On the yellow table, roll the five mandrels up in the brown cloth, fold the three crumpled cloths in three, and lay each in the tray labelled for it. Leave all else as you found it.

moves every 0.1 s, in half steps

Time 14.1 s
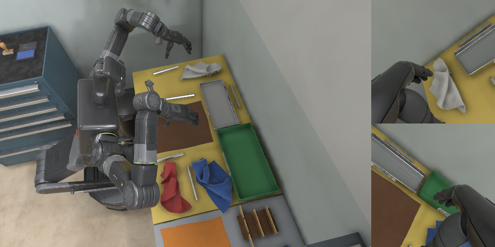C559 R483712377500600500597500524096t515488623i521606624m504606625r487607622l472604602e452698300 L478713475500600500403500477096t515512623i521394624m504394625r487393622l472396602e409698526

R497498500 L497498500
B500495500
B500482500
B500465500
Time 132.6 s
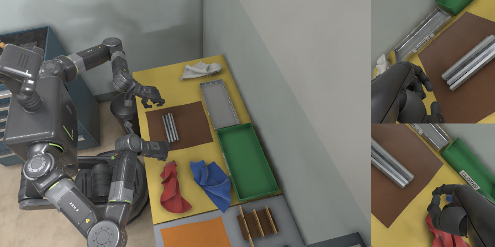C559 R457743353492600497593509536000t533578595i529610621m505540564r490537559l478537555e432693266 L447745419501600500401501486010t518472606i518435608m506457574r490460566l479461560e394712488

hold
Lt500500501i500498502m500500501
Lt500506509i499491511m499501510r500500503l500501501
Lt500519517i498476517m498487533r499499524l502503513
Lt501533516i502467514m498458547r496474550l499491538
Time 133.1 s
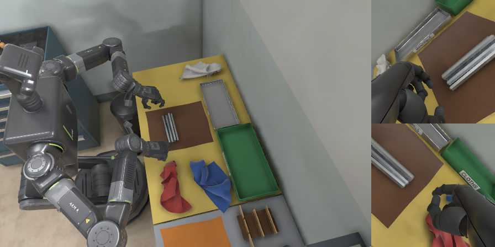C559 R457743353492600497593509536000t533578595i529610621m505540564r490537559l478537555e432693266 L447745419501600500401501486032t518483620i516418623m505453597r490461580l480464567e394712488

Lt498532508i503473505m498444539r496448552l494460547
Lt498522501i502486500r498436530l491434528
Lt497510498i503493498m500476502
Lt498504499m500487499l499473495
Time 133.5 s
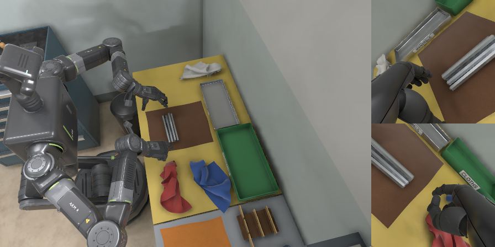C559 R457743353492600497593509536000t533578595i529610621m505540564r490537559l478537555e432693266 L447745419501600500401501486096t516511624i519396625m504402626r487400623l472405607e394712488

Lr501493499l501493497
Ll501496498
Rt500495506i499499500m500500503 Ll500497498
Rt498476522i496498502m500500522r500496508l500500502
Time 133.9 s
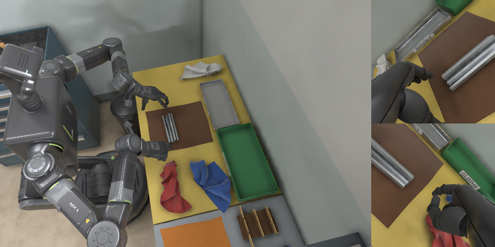C559 R457743353492600497593509536000t533576598i528610621m505540565r490537559l478537555e432693266 L447745419501600500401501486096t515512623i521399626m504394625r488393622l472397603e394712488

Rt491439532i494497503m499523551r499504539l501497525
Rt488426524i493495503m499554556r497536561l498518549
Rt486438509i496496502m499564539r498565552l492555548
Rt489462497m499546513r499560525l491567524
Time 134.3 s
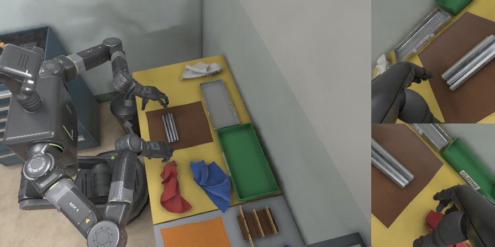C559 R457743353492600497593509536083t520501627i521605625m504593626r488579623l474569609e432693266 L447745419501600500401501486096t515512623i521399626m504394625r488393622l473399604e394712488

Rt493481496m500522500l497545502
Rr500516498l500521493
Rt499502500i500498500m500500499r499501499l502493502 Lt500498501i500499500m500503501r500502500l500503502
R497498506501502499500t500510501i500493501m500492500r499493499l501481504 L496498499499498501500t500493501i500505500m500509500r500508500l500507504
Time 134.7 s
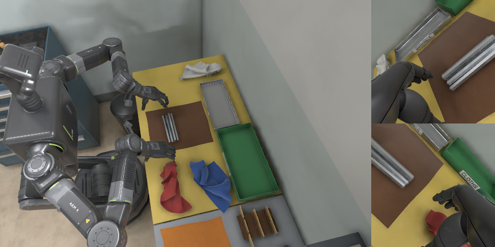C559 R457743353492600497593509536096t515491624i521601626m504604625r487600622l472595606e432693266 L447745419501600500401501486096t515511623i521399626m504395625r488394622l473400605e394712488

R493498513504504499500t500515501i500490500m500488500r500490499l501476504 L494500500496498501500t500488501i500509500m500513500r500512500l500511505
R490500521507506499500t500513500i500494499m500488500r500489500l500483501 L492502500492496500500t500487501i500510500m500512500r500511500l500510504
R488500525510510499500t500511500i500497498m500488500r500488500l500488500 L490504499490494499500i500509499m500512500r500511500l500511502
R486502531511512497500t500512500i500494499m500488500r500488500l500494500 L487506498489492497500i500510500m500512500r500511500l500512500
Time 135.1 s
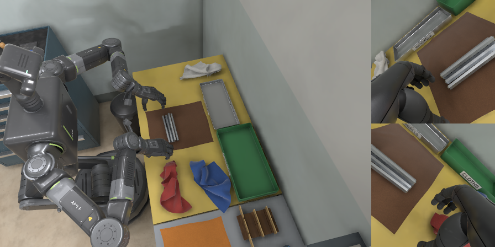C559 R456743358493600502595506532068t515507624i521592626m504589625r487585622l472572609e434694268 L446745418501600495401500483070t515496626i521411625m504411625r488409622l473415610e393713489

R486504534511512497500t500512500i500489500m500488500r500488500l500496500 L486506497489492497500t500497498i500510500m500512500r500511500l500510500
R486506534511512497500t500511500i500488500m500488500r500488500 L486508497487492498500t500493499i500512500m500512500r500511500l500510499
R486508531511512497500t500510500i500489500m500488500r500488500 L487510496487492498500t500490500i500511500m500512500r500512500l500510500
R486508528511510497500t500510500i500488500m500488500r500495500 L489512497490494499500t500489500i500512500m500512500r500512500l500504500
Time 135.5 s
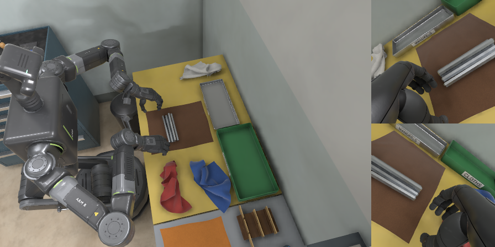C559 R453745364495599510597502525040t515520625i521578626m504574625r487571622l472569609e437697273 L444747417503599487402500478048t515489624i521425626m504426625r488423622l473428609e390716490

R486510525510508499500t500505500i500488500m500495500r500495500 L489512497t500489500i500506500m500505500r500511500l500504500
R488510523507506499500t500503500i500494500m500495500 L490512496497498500500t500489500i500506500m500505500r500506500
R490512521504506499500t500500499i500499500m500499500 L492512497t500489500r500504500
R491514517t500505499i500498500m500497500 L493514496t500498499i500505499
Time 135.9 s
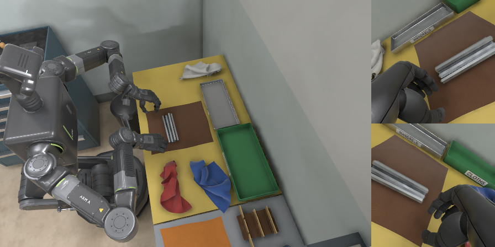C559 R452747368497599515598500521029t515525624i521570626m504568625r487568622l472569609e439700277 L442750417503599485403499477030t515478625i521432626m504432625r488432622l473431609e388718491

R491516514t500501500 L492514497t500499500i500501500
R493520510t500501500m500499500 L493516496t500499500i500501500
R493526510t500505499i500496499m500498499 L493518496t501493499i500502499m500501499
R494528508t500500501i500499500m499500500 L493518496t500497500i501500500m501500500
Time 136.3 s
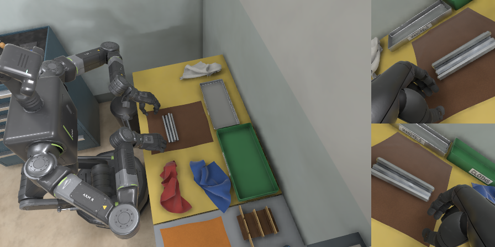C559 R450752371497599515598500520022t515529624i521566625m504566625r487567622l472569609e440703280 L441754416503599485403499477024t515473624i521435625m504433625r488433622l473431609e387720490

R494526506 L494516497m501500500
R496522501m500501500 L496512499i500498501m500500501
R497518500t500499500 L497508500
L499504499
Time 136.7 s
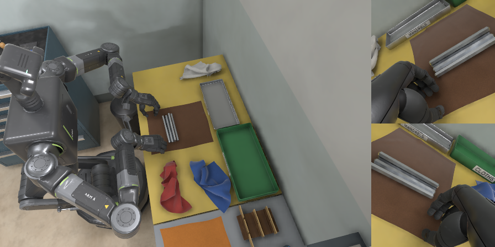C559 R450756371497599515598500520025t515527625i521566626m504567625r487567622l472569609e440706281 L441756416503599485403499477025t515474624i521433626m504433626r488433622l473431609e386722490

R497502500
hold
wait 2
R499502501 L499502501499500499500
R501506501501500499500 L500506500
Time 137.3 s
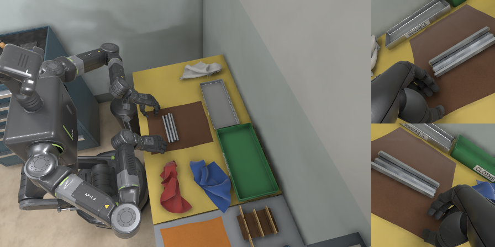C559 R450757371497599515598500520025t515527625i521566626m504567625r487567622l472569609e440706281 L441756416503599485403499477025t515474624i521433626m504434626r488433622l473431609e386722490

R501510501 L500510500500500497500
R500508500 L500510500
R500506500
hold
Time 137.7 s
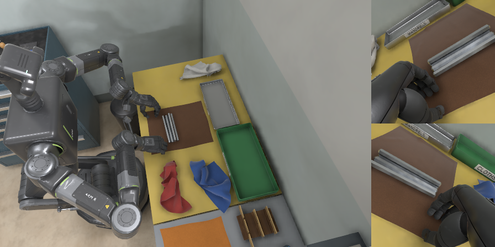C559 R450759372497599515598500520025t515527625i521566626m504567625r487567622l472569609e440707281 L441758416504599485403501477025t515474624i521433626m504434626r488433622l473431609e385723490

Lm500499500
Rm500500501
hold
Lm500499500
hold
R497500500 L499500499
R497502500 L499502499
Rm500501501
R497504500
L497502500r499500499
Rm500502501 L499504499
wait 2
Rm499502501 Lt500499500r500500501
Lm499498501
hold
